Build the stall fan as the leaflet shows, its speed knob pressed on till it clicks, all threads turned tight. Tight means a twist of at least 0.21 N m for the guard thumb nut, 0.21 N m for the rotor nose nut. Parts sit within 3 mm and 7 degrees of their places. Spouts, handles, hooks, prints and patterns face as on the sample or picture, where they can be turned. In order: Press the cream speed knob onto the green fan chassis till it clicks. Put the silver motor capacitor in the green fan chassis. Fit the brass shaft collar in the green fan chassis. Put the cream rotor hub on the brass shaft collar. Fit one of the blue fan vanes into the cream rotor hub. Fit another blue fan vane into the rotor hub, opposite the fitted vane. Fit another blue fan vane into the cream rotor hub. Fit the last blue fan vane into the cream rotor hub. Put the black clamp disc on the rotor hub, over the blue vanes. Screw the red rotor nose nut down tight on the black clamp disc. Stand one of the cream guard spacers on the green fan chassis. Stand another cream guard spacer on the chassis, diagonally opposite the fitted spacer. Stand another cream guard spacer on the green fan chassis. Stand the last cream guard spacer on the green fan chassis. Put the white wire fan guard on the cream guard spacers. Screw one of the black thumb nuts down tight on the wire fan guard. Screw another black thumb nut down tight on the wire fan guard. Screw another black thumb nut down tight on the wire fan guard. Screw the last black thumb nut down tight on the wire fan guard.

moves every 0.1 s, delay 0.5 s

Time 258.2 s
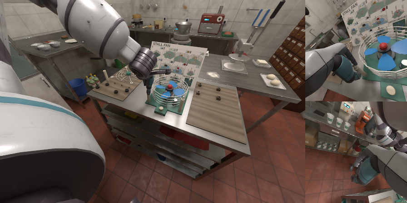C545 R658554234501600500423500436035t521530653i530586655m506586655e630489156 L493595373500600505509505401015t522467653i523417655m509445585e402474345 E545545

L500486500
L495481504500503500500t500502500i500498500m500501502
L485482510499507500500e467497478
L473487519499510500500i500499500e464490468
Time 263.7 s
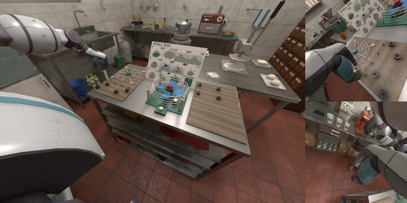C545 R658554234501600500423500436035t521530653i530586655m506586655e630489156 L407596433499600500417499444016t521468653i523417655m509445593e350511318 E545545

Lt500497501i500502501
Lt500495500i501504500
Lt500495500i501505500
Lt499495500i500505500
Lt500494498i500505498m500500499
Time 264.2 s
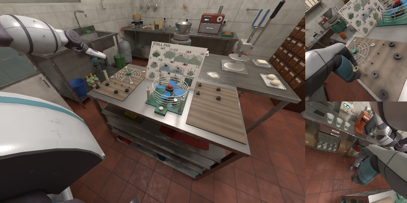C545 R658554234501600500423500436035t521530653i530586655m506586655e630489156 L407596434499600500417499444011t522464653i523421654m508446592e350511318 E545545

Lt502488496i502511496m500501496
Lt503482494i503516494
Lt503483495m500500496
Li502516495m501500496
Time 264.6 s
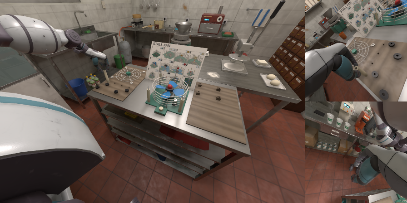C545 R658554234501600500423500436035t521530653i530586655m506586655e630489156 L407596434499600500417499444005t521460654i524424655m508446593e350511318 E545545

Lm501500496
Lm500500496
hold
L500498500m500500496
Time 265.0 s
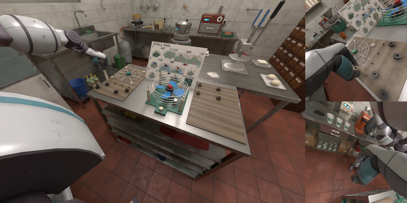C545 R658554234501600500423500436035t521530653i530586655m506586655e630489156 L407596434499600500417499444002t521458653i524425654m508446590e350511318 E545545

L500491500
L500481500m500500496
L502473499500498500500
L507469498500494499500m500499498
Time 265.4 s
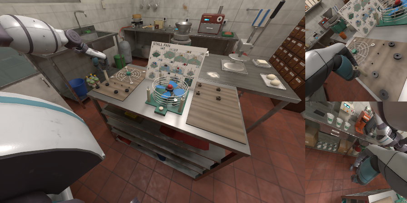C545 R658554234501600500423500436035t521530653i530586655m506586655e630489156 L407596434499600500417499444003t521458653i524425655m509446585e350511318 E545545

L523473494500491499500
L539480491500489500500
L550486489500488500500e513467500
L552489489500488500500
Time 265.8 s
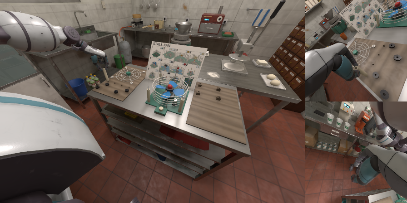C545 R658554234501600500423500436035t521530653i530586655m506586655e630489156 L407591434499600500417499444003t521458653i524425655m509446581e350510317 E545545

L552490488500488500500
L552490489501488500500
L551491488501489499500e527464509
L551491488500489499500e525472510
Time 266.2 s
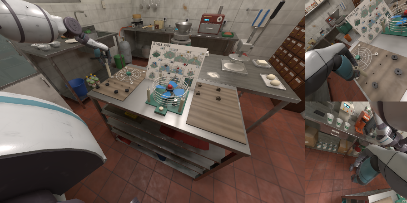C545 R658554234501600500423500436035t521530653i530586655m506586655e631489156 L419581431499600500426499433003t521458653i524425655m509445579e351502315 E545545

L550490489500489499500e532468510
L551491489501489499500e542461510
L552491488501488499500e548459510
L553490488500488499500e549463510
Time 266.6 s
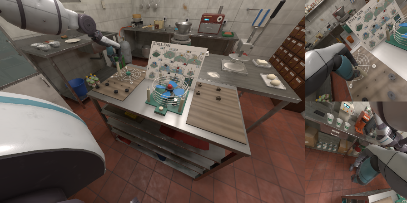C545 R658554234501600500423500436035t521530653i530586655m506586655e630489156 L440577426498600500439499421003t521458653i524425655m509445579e361485317 E545545

L553491488500489499500e539478513
L552491488500489499500e528494516
L551492489500488499500e523502520
L551491489500488499500e526503521
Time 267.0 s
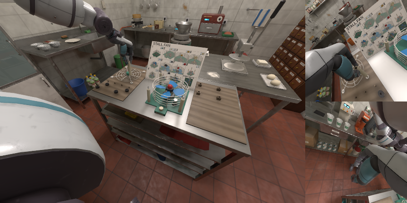C545 R658554234501600500423500436035t521530653i530586655m506586655e630489156 L462573421498600501453500412003t521458653i524425655m509445579e375470321 E545545

L552491489501489500500e530502522
L553491488501489500500e534502522
L553491488500489500500e534507524
L553491488500489499500e535511525
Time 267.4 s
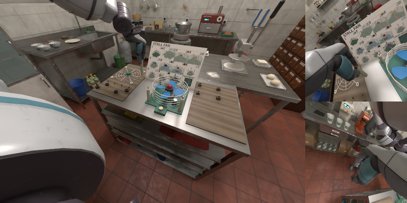C545 R658554234501600500423500436035t521530653i530586655m506586655e630489156 L484569416499600501469500405003t521458653i524425655m509445579e392460327 E545545

L552491489500489499500e540509523
L552492488500489500500e543510523
L553492487500489500500t504483495m500499499e544515524
L553492487500489500500e545518523
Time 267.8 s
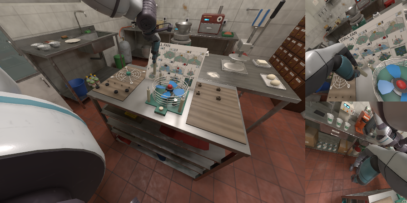C545 R658554234501600500423500436035t521530653i530586655m506586655e630489156 L506565411499600502486501401003t521458653i524425655m509445579e405461336 E545545

L553491488500489500500e547519521
L552491488500489500500e549521520
L549492489501489499500e548524518
L544495490501490499500e544526516
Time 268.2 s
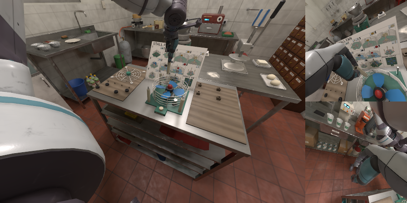C545 R658554234501600500423500436035t521530653i530586655m506586655e630489156 L528561406499600501503501400003t521458653i524425655m509445579e422465346 E545545

L533502493500492500500e535525513
L521509496500493500500e526517508
L509512498500495500500
L503508499500497499500
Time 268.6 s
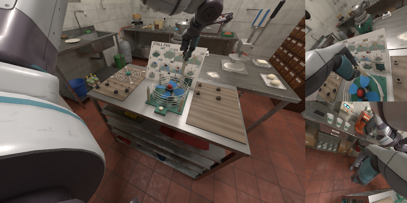C545 R658554234501600500423500436035t521530653i530586655m506586655e630489156 L550557401499600501520502402003t522458653i524425655m509444578e442473355 E545545

L500505500
L499504500500499500500
hold
hold
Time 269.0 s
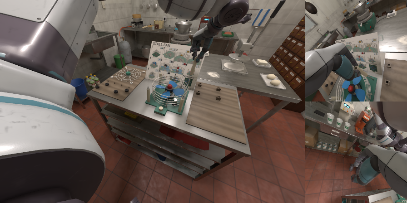C545 R658554234501600500423500436035t521530653i530586655m506586655e630489156 L562559398499600502532502405003t522458653i524425655m509444578e458482360 E545545

hold
hold
hold
hold
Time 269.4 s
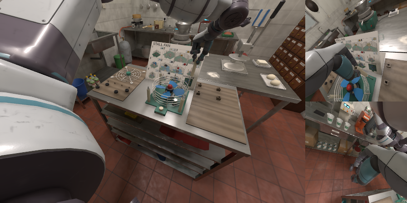C545 R658554234501600500423500436035t521530653i530586655m506586655e630489156 L562561398499600501535502406003t522458653i524425655m509444578e460483361 E545545

hold
L499502501500499500500
L499505501501499500500
L499506501501499500500
L499506501
L499506501500499500500
L499506500
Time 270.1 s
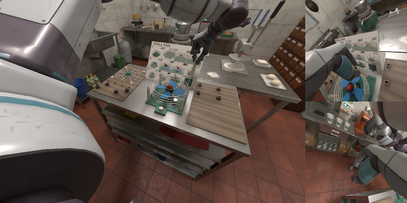C545 R658554234501600500423500436035t521530653i530586655m506586655e630489156 L562561398499600501534502406003t522458653i524425655m509444578e460483361 E545545

L500504500
L500503500
hold
hold
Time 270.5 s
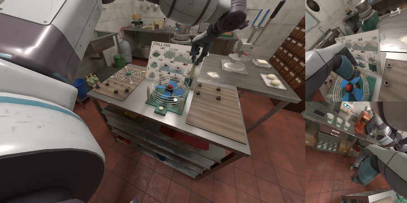C545 R658554234501600500423500436035t521530653i530586655m506586655e630489156 L562563399499600502536503407003t522458653i524425655m509444578e460484361 E545545

hold
L500510500e500512506
L500521500e500523511
L500535500e502526511
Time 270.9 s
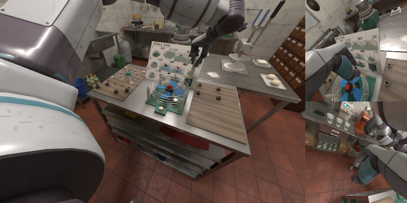C545 R658554234501600500423500436035t521530653i530586655m506586655e630489156 L562565399499600502536502407003t522458653i524425655m509444578e461484361 E545545

L501541500e505521508
L501543500e507520507
L500539500
L500533499
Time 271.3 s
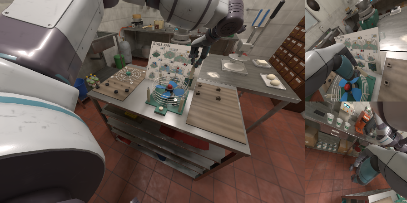C545 R658554234501600500423500436035t521530653i530586655m506586655e630489157 L562568399499600502536503407003t522458653i524425655m509444578e461486363 E545545

L500524499e503516505
L501515499e499518506
L500510499e497515505
L501506500e500510503
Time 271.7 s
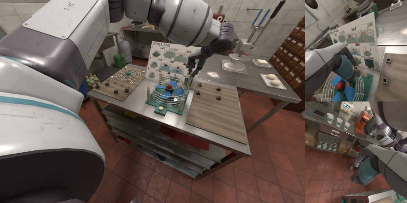C545 R658554234501600500423500436035t521530653i530586655m506586655e630489156 L562585399499600502537503407003t522458653i524425655m509444578e462496366 E545545

L501504500
hold
hold
Lt502492498i501509498
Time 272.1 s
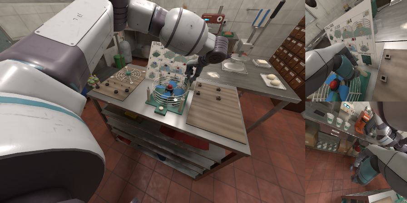C545 R658554234501600500423500436035t521530653i530586655m506586655e630489156 L562594399499600502537503407003t521458653i524425655m509444578e464503368 E545545

Lt499500500i500501500
Lt500501500i500499500
hold
Lt501501500
Lt501501500i500500499
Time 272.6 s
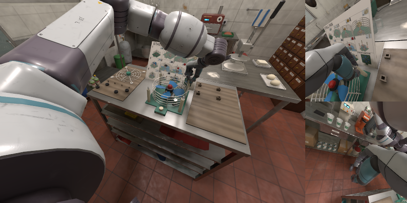C545 R658554234501600500423500436035t521530653i530586655m506586655e630489156 L562595399499600503537503407003t521458653i524424655m509444578e463505369 E545545

Lt500506500i499496500m500500501
Lt500506500i499494500m500500502
Lt500505500m500502509
Li500498500m500500507
Li500501500m500499506
Lm499499504
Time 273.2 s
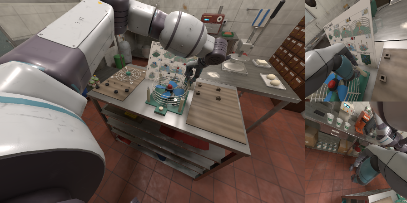C545 R658554234501600500423500436035t521530653i530586655m506586655e630489156 L562595399499600502537503407006t521460653i523422655m509444578e463505369 E545545

hold
Lm500500503
Lm500500502
Lm500500502
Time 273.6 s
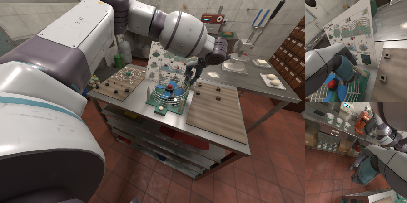C545 R658554234501600500423500436035t521530653i530586655m506586655e630489156 L562595399499600502537503407014t521466653i523416655m509445585e463505369 E545545

hold
L500495500t500503500i499497500m500501502
L500487500t500507500i499494499
L498477498499501500500t500510500i499491499
L495470496498502500500t500511500i499489500
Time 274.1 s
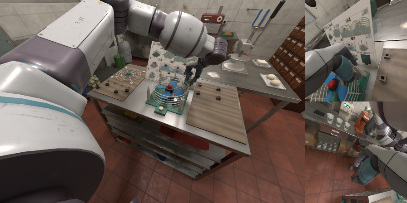C545 R658554234501600500423500436035t521530653i530586655m506586655e630489156 L562595399499600502537503407014t521466653i523418655m508445591e463505369 E545545

L489473493494505498500t500511500i499489500
L482484488490508497500t500509500i499491500
L476494485487510496500
L476497484485510496500e455511503
L476500484485510496500i500499500
